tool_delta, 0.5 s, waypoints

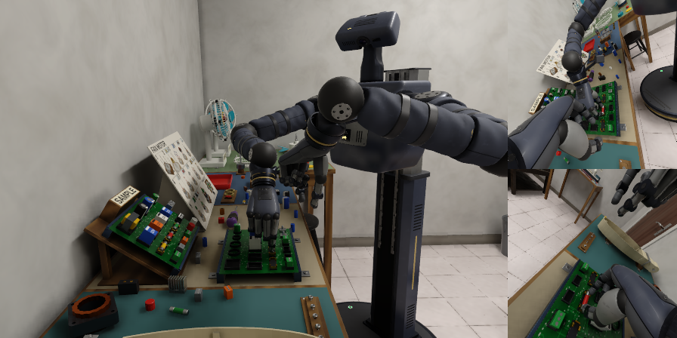R 31 350 763, 0 100 -1, -2 -1 -100, 10, tips 15 28 124, 16 64 125, 6 43 74, -10 40 66, -21 39 59. L 102 208 659, 0 100 0, 47 0 -88, 15, tips 14 -26 124, 15 -68 126, 6 -43 74, -10 -40 66, -21 -39 59. Base. Camera 401, -1 21 98, 100 3 0

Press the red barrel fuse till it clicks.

R499497518501500500490t500506499i500493498m500500495r500500495l501501496 L499500501500500500501t500500500i500501500m500500500r500499499l500500500 B500500500
